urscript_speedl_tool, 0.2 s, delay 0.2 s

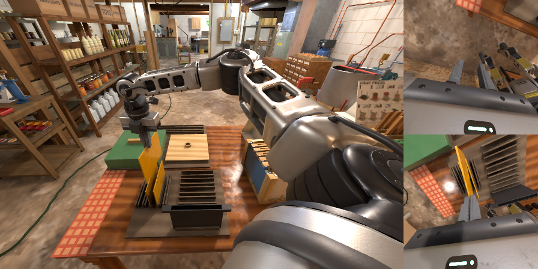R -196 338 414, 0 100 1, 99 0 -10, 2. L -398 317 33, 0 100 0, 99 0 11, 34. Base. Head -46 36. Camera 645, 0 58 81, 100 0 0

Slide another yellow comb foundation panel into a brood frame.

speedl(in_tool([0.097, 0.217, -0.034, -0.01, 0.00, 0.59]), a=5) # right
rq_move(255) # right
speedl(in_tool([0.000, 0.000, 0.000, 0.00, 0.00, 0.00]), a=5) # left
rq_move(177) # left
set_base([0.000, 0.000, 0.00])
set_head([0.00, 0.00])
